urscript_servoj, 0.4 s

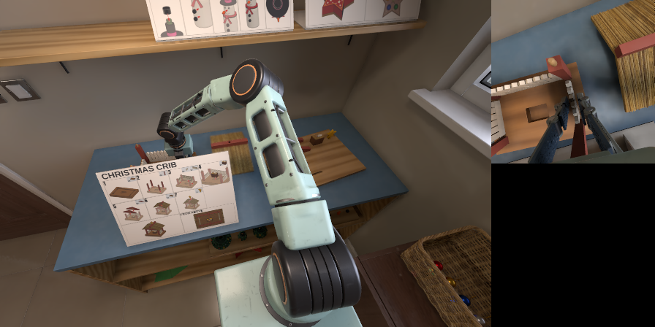R joints 4 66 46 86 -74 47 -103, 611 236 69, 26 0 -97, -8 -100 -2, 21. Torso joints 435. Base. Head -14 51. Camera -6 117 766, 61 -15 -78, -24 -97 0
servoj([0.0770, 1.1523, 0.8093, 1.5045, -1.2953, 0.8206, -1.7978])
rq_move(216)
set_torso([0.435])
set_base([0.000, 0.000, 0.0000])
set_head([-0.2438, 0.8942])

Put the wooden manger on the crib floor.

servoj([0.1062, 1.0871, 0.8429, 1.5553, -1.2624, 0.8458, -1.8003])
set_head([-0.2427, 0.8915])
